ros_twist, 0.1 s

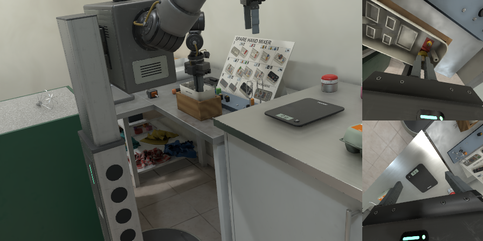R 380 -259 399, 0 0 -100, 46 89 0, 110. L 357 85 123, 0 0 -100, 26 -97 0, 9. Base. Camera -366 -1213 568, 40 84 -36, 88 -47 -12

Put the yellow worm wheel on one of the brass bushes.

right_twist: {linear: {x: 0.000, y: 0.000, z: 0.000}, angular: {x: 0.00, y: 0.00, z: 0.00}}
right_gripper: {position: 0.110}
left_twist: {linear: {x: 0.000, y: 0.000, z: 0.000}, angular: {x: 0.00, y: 0.00, z: 0.00}}
left_gripper: {position: 0.019}
cmd_vel: {linear: {x: 0.000, y: 0.000}, angular: {z: 0.00}}
